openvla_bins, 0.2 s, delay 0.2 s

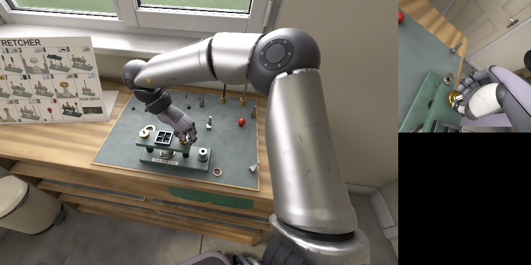R -43 14 526, 0 62 78, 87 39 -31, 14, tips 12 27 103, 20 53 105, 5 54 105, -8 35 50. Base. Head -20 51. Camera 1349, 0 -63 -78

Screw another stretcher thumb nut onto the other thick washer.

127 128 129 130 179 192 2 128 128 128 128 128 128 128 128 128 128 128 128 128 128 128 128 128
